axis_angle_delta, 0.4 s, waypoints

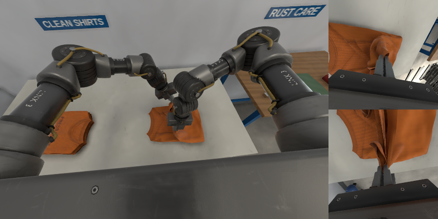R 350 -87 165, -5 9 -99, -1 -100 -9, 4. L 537 -93 163, -1 -45 -89, -1 -89 45, 3. Base. Head -5 58. Camera 119 -6 731, 53 -5 -85, -9 -100 0

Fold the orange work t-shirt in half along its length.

right position: 0.1 3.3 -3.7; rotation: -0.93 -0.37 -0.08 5.9; gripper: 0.2
left position: 0.1 3.0 -3.7; rotation: 1.00 -0.09 -0.02 2.9; gripper: 0.2
